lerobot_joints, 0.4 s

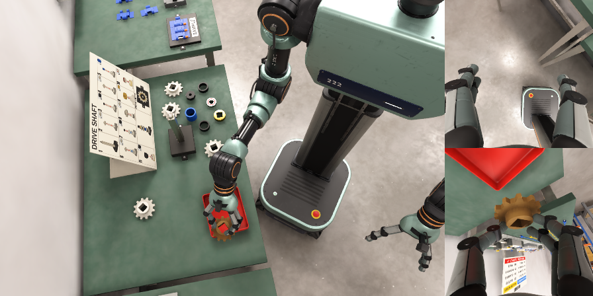R joints -8 1 107 14 -65 -98, 507 -195 163, 57 21 -80, -16 98 14, 35, tips 0 -27 145, 12 30 146, -12 20 145. L joints -39 24 138 9 -68 109, 330 280 203, 50 0 -87, 0 -100 0, 126, tips 0 75 145, 12 -74 147, -12 -74 147. Torso joints 858. Base. Camera 603 -59 1155, -31 -25 -92, -49 87 -7
{"right_j1.pos": -7.5, "right_j2.pos": 1.3, "right_j3.pos": 107.4, "right_j4.pos": 14.2, "right_j5.pos": -65.0, "right_j6.pos": -98.2, "right_grip.pos": 28, "right_thumb_x.pos": 0.0, "right_thumb_y.pos": -27.3, "right_thumb_z.pos": 145.0, "right_index_x.pos": 11.5, "right_index_y.pos": 30.0, "right_index_z.pos": 146.2, "right_middle_x.pos": -11.5, "right_middle_y.pos": 20.5, "right_middle_z.pos": 144.7, "left_j1.pos": -39.2, "left_j2.pos": 23.8, "left_j3.pos": 138.2, "left_j4.pos": 9.0, "left_j5.pos": -67.6, "left_j6.pos": 108.9, "left_grip.pos": 100, "left_thumb_x.pos": 0.0, "left_thumb_y.pos": 75.1, "left_thumb_z.pos": 145.4, "left_index_x.pos": 11.5, "left_index_y.pos": -74.1, "left_index_z.pos": 146.5, "left_middle_x.pos": -11.5, "left_middle_y.pos": -74.1, "left_middle_z.pos": 146.5, "t1.pos": 857.6, "forward.pos": 0.0, "left.pos": 0.0, "turn_left.pos": 0.0}

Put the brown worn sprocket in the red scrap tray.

{"right_j1.pos": -17.4, "right_j2.pos": 4.4, "right_j3.pos": 105.1, "right_j4.pos": 13.3, "right_j5.pos": -51.5, "right_j6.pos": -91.9, "right_grip.pos": 17, "right_thumb_x.pos": 0.0, "right_thumb_y.pos": -20.4, "right_thumb_z.pos": 143.3, "right_index_x.pos": 11.5, "right_index_y.pos": 20.0, "right_index_z.pos": 144.2, "right_middle_x.pos": -11.5, "right_middle_y.pos": 20.4, "right_middle_z.pos": 144.8, "left_j1.pos": -39.2, "left_j2.pos": 23.8, "left_j3.pos": 138.2, "left_j4.pos": 9.0, "left_j5.pos": -67.6, "left_j6.pos": 108.9, "left_grip.pos": 100, "left_thumb_x.pos": 0.0, "left_thumb_y.pos": 75.2, "left_thumb_z.pos": 145.4, "left_index_x.pos": 11.5, "left_index_y.pos": -74.1, "left_index_z.pos": 146.5, "left_middle_x.pos": -11.5, "left_middle_y.pos": -74.1, "left_middle_z.pos": 146.5, "t1.pos": 857.7, "forward.pos": -0.1, "left.pos": 0.0, "turn_left.pos": 0.0}
